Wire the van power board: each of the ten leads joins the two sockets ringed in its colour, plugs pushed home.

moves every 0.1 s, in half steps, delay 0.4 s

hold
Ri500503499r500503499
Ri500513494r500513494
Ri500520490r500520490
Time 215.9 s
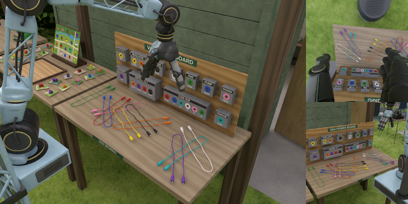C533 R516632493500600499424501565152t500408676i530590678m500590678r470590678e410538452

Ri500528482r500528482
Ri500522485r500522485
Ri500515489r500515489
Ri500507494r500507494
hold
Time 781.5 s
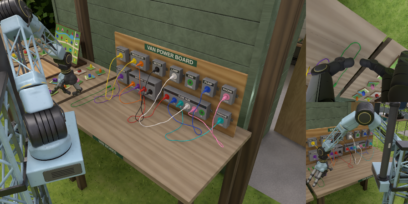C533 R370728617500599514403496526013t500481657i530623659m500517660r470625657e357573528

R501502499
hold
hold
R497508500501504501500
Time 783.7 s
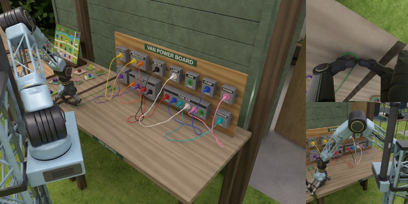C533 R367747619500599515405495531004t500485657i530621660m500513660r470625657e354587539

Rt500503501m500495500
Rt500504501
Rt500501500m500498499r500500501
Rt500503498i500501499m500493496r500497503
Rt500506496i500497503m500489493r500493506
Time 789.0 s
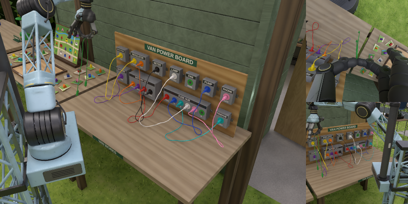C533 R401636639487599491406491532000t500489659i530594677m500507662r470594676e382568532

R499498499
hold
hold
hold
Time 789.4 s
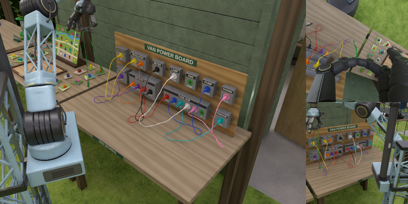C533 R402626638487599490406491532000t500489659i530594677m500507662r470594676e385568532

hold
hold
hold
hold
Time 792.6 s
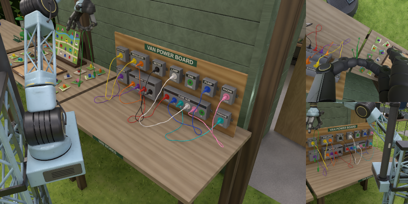C533 R401626638487599490406490532000t500489659i530594677m500507662r470594676e385569533

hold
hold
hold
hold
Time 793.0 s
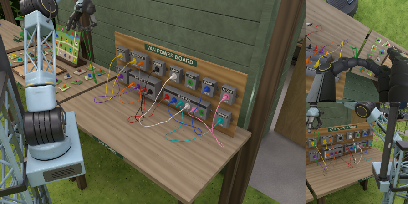C533 R401626638487599490406490532000t500489659i530594677m500507662r470594676e385569533

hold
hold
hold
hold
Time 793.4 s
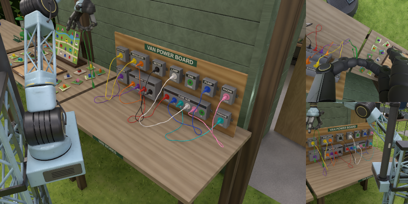C533 R401626638487599490406490532000t500489659i530594677m500507662r470594676e385569533

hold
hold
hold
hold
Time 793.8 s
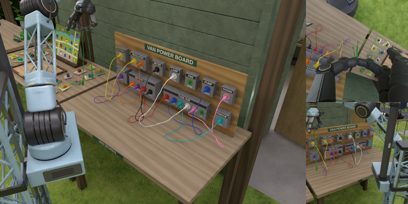C533 R401626638487599490406490532000t500489659i530594677m500507662r470594676e385569533

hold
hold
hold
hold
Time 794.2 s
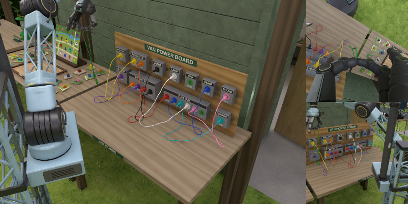C533 R401626638487599490406490532000t500489659i530594677m500507662r470594676e385569533

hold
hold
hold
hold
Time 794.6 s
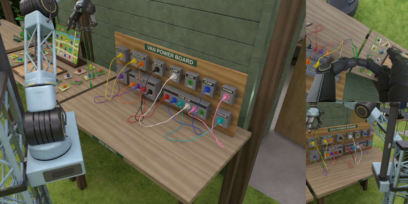C533 R401626638487599490406490532000t500489659i530594677m500507662r470594676e385569533

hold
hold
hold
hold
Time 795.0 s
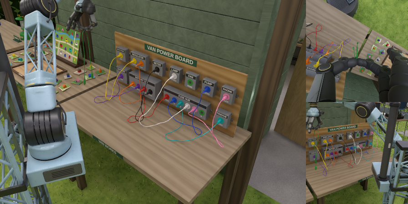C533 R401626638487599490406490532000t500489659i530594677m500507662r470594676e385569533

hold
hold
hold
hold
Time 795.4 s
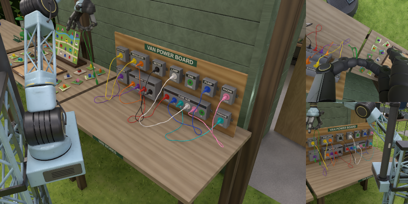C533 R401626638487599490406490532000t500489659i530594677m500507662r470594676e385569533

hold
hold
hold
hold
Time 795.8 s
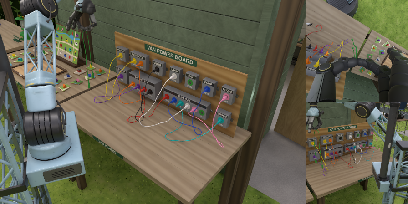C533 R401626638487599490406490532000t500489659i530594677m500507662r470594676e385569533

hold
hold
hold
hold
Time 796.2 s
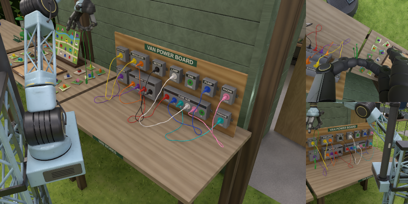C533 R401626638487599490406490532000t500489659i530594677m500507662r470594676e385569533

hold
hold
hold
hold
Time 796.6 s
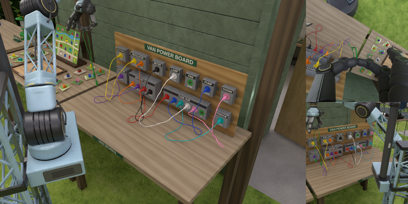C533 R401626638487599490406490532000t500489659i530594677m500507662r470594676e385569533

R509492489
R521484478
R537472461500498500500
R549466447500492500500
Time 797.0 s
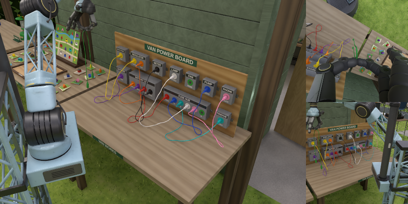C533 R401626638487599490406490532000t500489659i530594677m500507662r470594676e385569533

R564466431501486499500
R580468416501478499500
R591476404503468500500
R595488400503460500500
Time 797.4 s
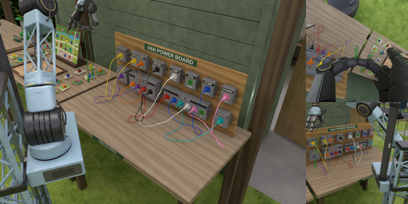C533 R406623634487599490406491532000t500489659i530594677m500507662r470594676e386565529

R594496401504452499500
R591500404506446500500e525458429
R588504404506444500500e506468441
R579506409504448502500e489478453
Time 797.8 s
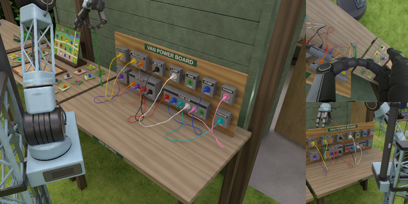C533 R422617617488599490402490516000t500489659i530594677m500507662r470594676e390554515

R552504439503466500500e487490474
hold
R504500499
hold
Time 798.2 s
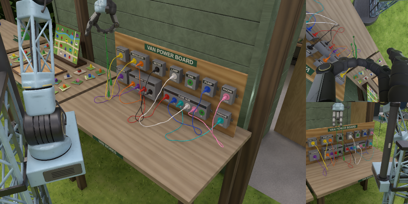C533 R441617596491599490403489478000t500489659i530594677m500507662r470594676e395545500

R499500499499498499500t500521484i500498501m500467473r500497501
Rt500518487i500494502m500471478r500493503
Rt500515490i500493503m500476483r500492503
Rt500512492i500496501m500480486r500496501
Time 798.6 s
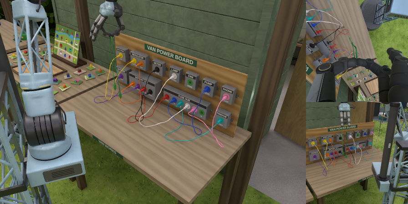C533 R448617589492599490407489464000t500489659i530594677m500507662r470594676e393544496

Ri500501500r500502499
R500498500i500504498r500505498
Ri500505498r500505498
Rr500504499
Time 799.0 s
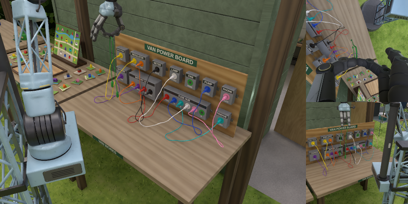C533 R448617588493599490408489463000t500489659i530590678m500507662r470589679e393544496

hold
hold
Ri500501499
hold
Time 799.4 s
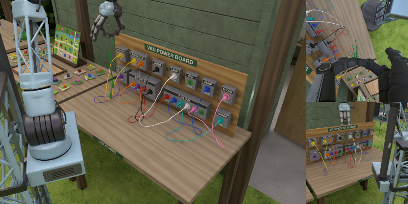C533 R448617589493599490408489463000t500489659i530592677m500507662r470591677e393544496

hold
Ri500501500r500500499
hold
hold
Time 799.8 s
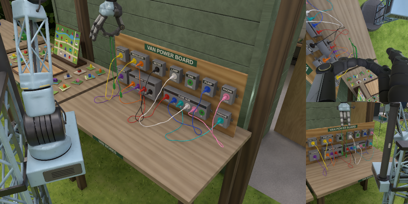C533 R448617589493599490408489463000t500489659i530593677m500507662r470594677e393544496

Rr500501500
hold
hold
hold
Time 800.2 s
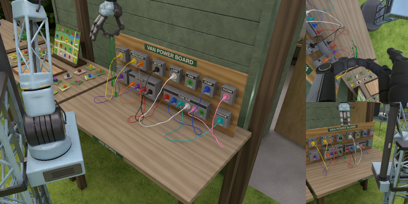C533 R448617589493599490408489463000t500489659i530595676m500507662r470593676e393544496

hold
hold
hold
hold
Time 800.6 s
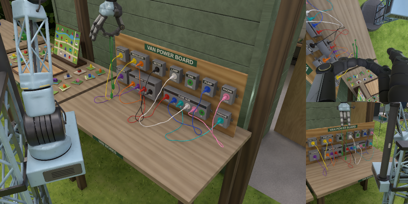C533 R448617589493599490408489463000t500489659i530595676m500507662r470595676e393544496

hold
hold
hold
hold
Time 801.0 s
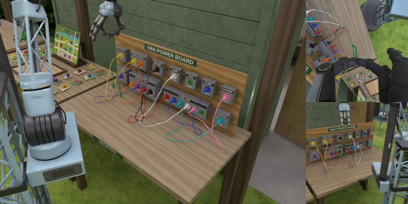C533 R448617589493599490408489463000t500489659i530595676m500507662r470595676e393544496

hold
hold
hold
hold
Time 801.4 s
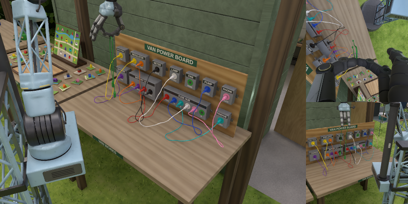C533 R448617589493599490408489463000t500489659i530595676m500507662r470595676e393544496

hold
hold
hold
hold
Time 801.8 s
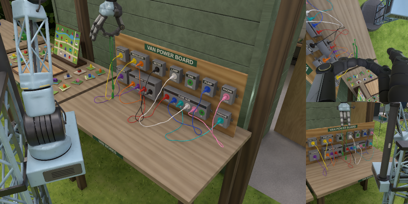C533 R448617589493599490408489463000t500489659i530595676m500507662r470595676e393544496

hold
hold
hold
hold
